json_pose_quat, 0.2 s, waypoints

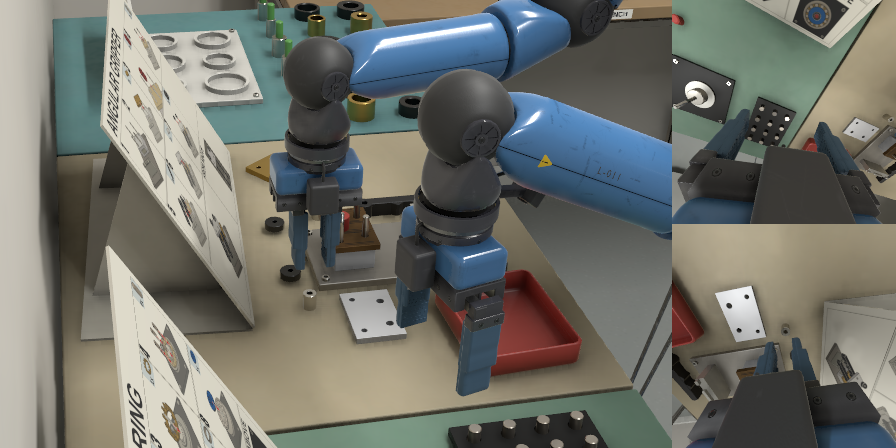R 586 -83 70, 0 0 -100, 100 1 0, 24. L 534 217 162, 0 0 -100, 24 -97 0, 94. Base. Camera 819 961 770, -20 -83 -52, -98 22 4
{"right": {"position": [0.586, -0.083, 0.070], "rotation": [0.001, 0.705, 0.709, 0.000], "gripper": 0.024}, "left": {"position": [0.534, 0.217, 0.162], "rotation": [0.002, 0.993, 0.121, -0.001], "gripper": 0.094}, "base": [0.000, 0.000, 0.000]}

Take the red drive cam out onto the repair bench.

{"right": {"position": [0.551, -0.140, 0.110], "rotation": [0.001, 0.708, 0.706, 0.000], "gripper": 0.030}, "left": {"rotation": [-0.001, 0.993, 0.114, -0.001]}}
